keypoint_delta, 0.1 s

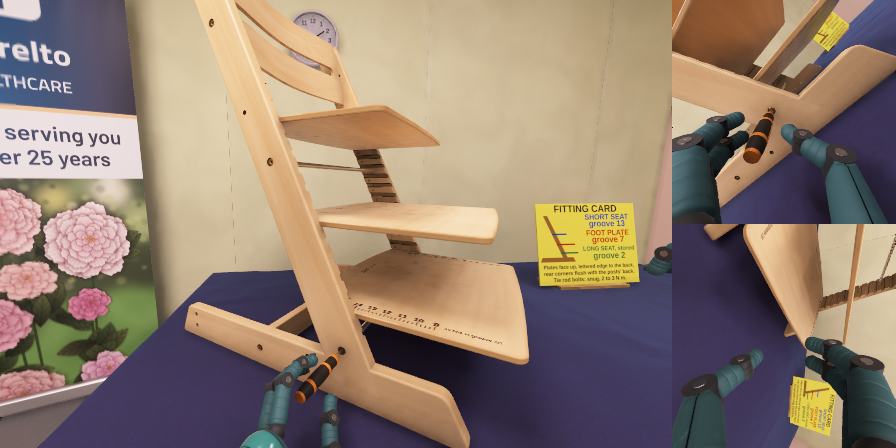R 389 123 292, -25 50 83, -16 -87 47, 46, tips 0 -32 145, 12 31 147, -12 31 146. L -13 286 327, 45 -4 89, 60 76 -27, 37, tips 0 5 144, 12 -51 147, -12 -47 147. Base. Head 0 9. Camera 361, 0 15 99, 100 0 0

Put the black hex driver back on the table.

R500500500t500500500i500500500m500500500 L497502501504502499498495501t500500501i500500500m500500500 B500500500
